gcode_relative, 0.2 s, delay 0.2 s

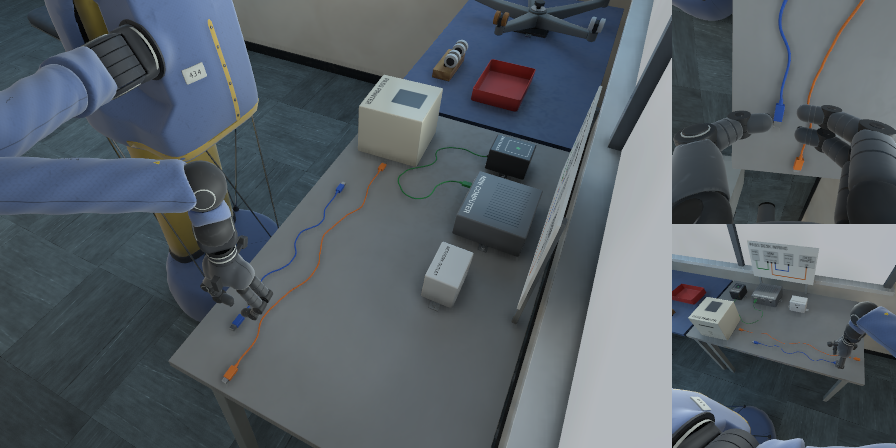R 621 -446 55, 3 0 -100, 97 23 3, 27, tips 0 -26 159, 15 24 160, -15 24 160. Base. Camera 1152 -810 976, -39 55 -73, 82 57 -1

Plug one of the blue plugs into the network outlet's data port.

G91 G1 X-0.4 Y-0.4 Z-12.4 A0.0 B0.0 C0.0 S27.6
M100 (base) 0.0 0.0 -0.1
